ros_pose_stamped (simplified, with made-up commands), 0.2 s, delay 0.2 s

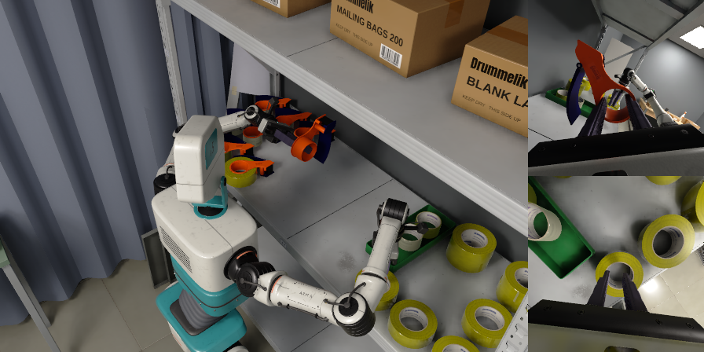R 391 -415 93, 0 0 -100, -77 -64 0, 30. L 450 8 281, 0 -100 -1, -82 -1 58, 44. Base. Camera -441 -936 1301, 46 60 -66, 78 -63 -3
right_pose: {position: {x: 0.3907, y: -0.4153, z: 0.0930}, orientation: {x: -0.907, y: 0.422, z: -0.001, w: 0.001}}
right_gripper: {position: 0.0301}
left_pose: {position: {x: 0.4500, y: 0.0081, z: 0.2812}, orientation: {x: 0.630, y: -0.324, z: 0.325, w: 0.626}}
left_gripper: {position: 0.0441}
base: {forward: 0.0000, left: 0.0000, turn_left: 0.000}

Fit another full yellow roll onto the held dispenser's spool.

right_pose: {position: {x: 0.3862, y: -0.4154, z: 0.0870}, orientation: {x: -0.907, y: 0.422, z: 0.000, w: 0.000}}
left_pose: {position: {x: 0.4499, y: 0.0080, z: 0.2816}, orientation: {x: 0.630, y: -0.325, z: 0.326, w: 0.626}}
left_gripper: {position: 0.0581}
